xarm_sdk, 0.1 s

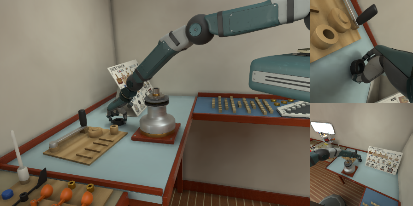R 713 379 19, 21 -18 -96, 64 77 0, 32, tips 15 15 124, 16 80 125, 6 44 67. Base. Camera -232 660 408, 85 -44 -30, -47 -88 -4
arm.set_servo_cartesian([712.9, 378.7, 19.2, -179.9, 16.1, 140.4])
arm.set_gripper_position(286)
arm.move_thumb(15.4, 14.5, 124.3)
arm.move_index(15.6, 79.8, 125.4)
arm.move_middle(5.9, 43.9, 67.0)
base.move(0.0, 0.0, 0.0)

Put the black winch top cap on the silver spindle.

arm.set_servo_cartesian([708.7, 376.2, 40.4, -180.0, 16.2, 140.4])
arm.set_gripper_position(157)
arm.move_thumb(16.2, 26.0, 123.1)
arm.move_index(16.3, 68.8, 124.4)
arm.move_middle(6.9, 43.9, 64.5)
base.move(0.1, 0.0, 0.0)
